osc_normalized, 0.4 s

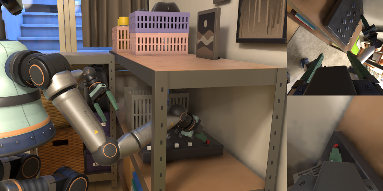R 525 -556 72, 76 -18 -62, -62 11 -78, 0. L 397 -173 149, -17 -68 -71, 7 -73 69, 80. Camera -472 -894 473, 83 52 -21, 53 -85 0

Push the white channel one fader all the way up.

[-0.184, 0.138, 0.144, 0.043, 0.010, 0.014, 0.99, 0.000, 0.000, 0.000, 0.000, 0.000, 0.000, -1.00]
